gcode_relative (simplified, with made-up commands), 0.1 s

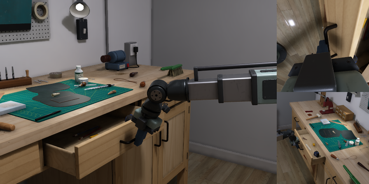R 481 -585 34, 12 -35 -93, 29 -88 37, 0. Camera 1133 277 497, -58 -77 -25, -80 60 0

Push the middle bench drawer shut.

G91 G1 X6.3 Y-19.5 Z-0.1 A0.0 B0.0 C0.0 S0.2
